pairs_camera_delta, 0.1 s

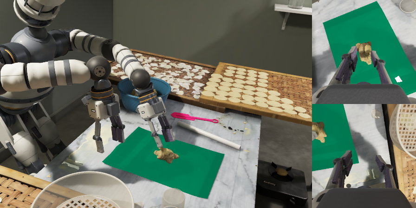R -143 116 881, 7 93 37, -59 34 -73, 65. L 28 127 1027, 36 93 8, -71 33 -62, 38. Camera 1369, 7 -89 -46

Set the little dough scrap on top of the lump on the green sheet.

R: position x=+0 y=+0 z=+0 | L: position x=-10 y=-33 z=+6 rotation rx=+1.2 ry=-1.1 rz=+2.3 grip=+32
